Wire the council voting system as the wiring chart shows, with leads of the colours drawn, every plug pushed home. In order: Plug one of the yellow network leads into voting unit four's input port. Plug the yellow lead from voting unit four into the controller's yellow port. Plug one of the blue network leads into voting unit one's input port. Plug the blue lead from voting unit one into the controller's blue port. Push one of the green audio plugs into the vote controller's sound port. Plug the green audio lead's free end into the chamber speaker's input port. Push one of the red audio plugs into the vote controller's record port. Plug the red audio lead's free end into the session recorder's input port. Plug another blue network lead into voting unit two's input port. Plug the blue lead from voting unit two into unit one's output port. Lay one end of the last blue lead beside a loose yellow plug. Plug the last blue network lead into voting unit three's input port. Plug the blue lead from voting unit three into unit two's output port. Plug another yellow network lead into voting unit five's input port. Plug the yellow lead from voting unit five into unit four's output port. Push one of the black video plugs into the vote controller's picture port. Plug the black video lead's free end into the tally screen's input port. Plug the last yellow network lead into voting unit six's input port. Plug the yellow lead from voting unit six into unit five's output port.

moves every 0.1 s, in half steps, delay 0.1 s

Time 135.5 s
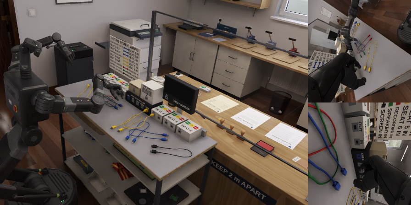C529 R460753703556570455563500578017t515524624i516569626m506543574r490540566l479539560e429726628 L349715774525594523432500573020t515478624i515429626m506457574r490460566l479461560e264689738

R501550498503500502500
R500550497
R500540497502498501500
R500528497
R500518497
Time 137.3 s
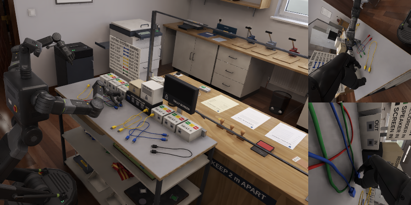C529 R461765703555571456562500578005t515532625i515560627m506543574r490540566l479539560e427732627 L349715774525594523432500573020t515478624i515429626m506457574r490460566l479461560e264689738

R497470500t501513496i502486495m500500497r500500497l500500497
R494460501t501511497i501489496l501500497e503476510
R493456503t501509497i501491497m500500497r500500497e503474510
R494458501m500500497r500500497l501501498
R496472499m500500497l500500498
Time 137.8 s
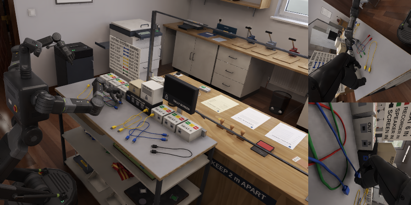C529 R459756704555571456562500578004t515532625i516558626m506544570r490540562l479539556e428727628 L349715774525594523432500573020t515478624i515429626m506457574r490460566l479461560e264689738

R498480499m500500497r500500497l500500498
R498490499m500500497l500500498
hold
Rm500500497r500501498l500501498
hold
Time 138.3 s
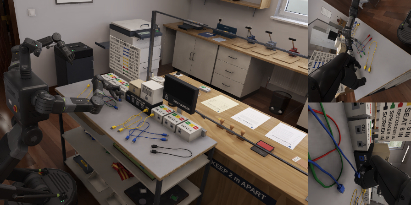C529 R459754705555571456562500578004t515532624i516558626m506544566r490540559l479540553e428726629 L349715774525594523432500573020t515478624i515429626m506457574r490460566l479461560e264689738

hold
R496498499500494500500m500501499r500501499l500501499
R490500503500484500500
R487500508500476500500
R484500508502470501500r499502499
